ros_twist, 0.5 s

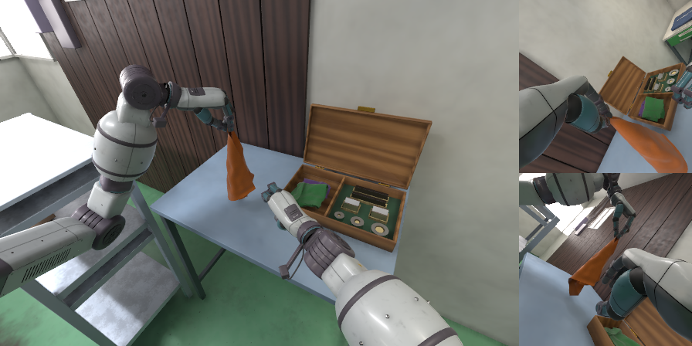R 732 -37 1015, 48 56 -67, 30 61 73, 44, tips 21 26 153, 30 90 154, 6 90 154. L 793 152 1223, 44 -1 -90, -71 61 -36, 0, tips 19 -55 152, 30 -66 155, 5 -57 153. Base. Camera 289 -304 1554, 65 45 -61, 52 -85 -8

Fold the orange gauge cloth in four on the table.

right_twist: {linear: {x: -0.009, y: 0.006, z: -0.009}, angular: {x: 0.27, y: 0.22, z: -0.14}}
right_gripper: {position: 0.044}
right_thumb: {thumb_x: 0.000, thumb_y: 0.000, thumb_z: 0.000}
right_index: {index_x: 0.000, index_y: 0.000, index_z: 0.000}
right_middle: {middle_x: 0.000, middle_y: 0.000, middle_z: 0.000}
left_twist: {linear: {x: 0.003, y: -0.001, z: 0.000}, angular: {x: 0.10, y: 0.00, z: -0.21}}
left_gripper: {position: 0.000}
left_thumb: {thumb_x: 0.000, thumb_y: 0.000, thumb_z: 0.000}
left_index: {index_x: 0.000, index_y: 0.000, index_z: 0.000}
left_middle: {middle_x: 0.000, middle_y: 0.000, middle_z: 0.000}
cmd_vel: {linear: {x: 0.000, y: 0.000}, angular: {z: 0.000}}
